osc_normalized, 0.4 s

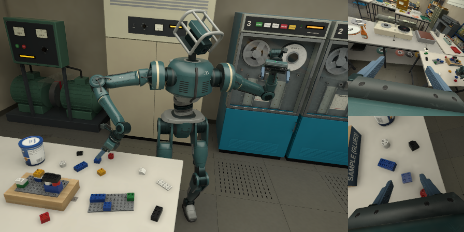R 263 -528 65, -15 -59 -79, -97 26 0, 71. L 330 356 513, 80 -42 -43, -45 -89 3, 110. Base. Camera 1333 -388 818, -87 20 -44, 19 98 7

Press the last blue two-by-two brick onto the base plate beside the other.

[-0.016, -0.045, -0.095, 0.012, -0.004, -0.001, 0.05, 0.000, 0.000, 0.000, 0.000, 0.000, 0.000, -1.00, 0.000, 0.000, 0.000]
